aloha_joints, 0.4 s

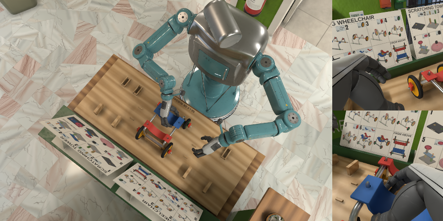R joints 70 25 -58 112 39 -76 83, 549 11 141, 0 55 -83, 100 -2 -2, 54, tips 14 11 124, 21 79 125, 4 80 125. L joints 99 58 -74 101 85 -55 56, 601 199 240, 0 -56 -83, -100 0 0, 57, tips 15 -11 124, 21 -83 125, 4 -83 125. Torso joints 211. Base. Camera 989 269 1808, -26 -18 -95, -59 81 1
[1.734, 1.021, -1.286, 1.769, 1.490, -0.964, 0.977, 0.59, 0.015, -0.011, 0.124, 0.021, -0.083, 0.125, 0.004, -0.083, 0.125, 1.222, 0.437, -1.004, 1.951, 0.688, -1.323, 1.452, 0.56, 0.014, 0.011, 0.124, 0.021, 0.079, 0.125, 0.004, 0.080, 0.125, 0.211, 0.000, 0.000, 0.000]

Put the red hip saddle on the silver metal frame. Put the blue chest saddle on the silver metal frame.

[1.734, 1.021, -1.286, 1.770, 1.490, -0.965, 0.977, 0.59, 0.015, -0.010, 0.124, 0.021, -0.083, 0.125, 0.004, -0.083, 0.125, 1.220, 0.437, -1.005, 1.952, 0.687, -1.322, 1.452, 0.61, 0.014, 0.008, 0.124, 0.022, 0.082, 0.125, 0.004, 0.083, 0.125, 0.211, 0.000, 0.000, 0.000]
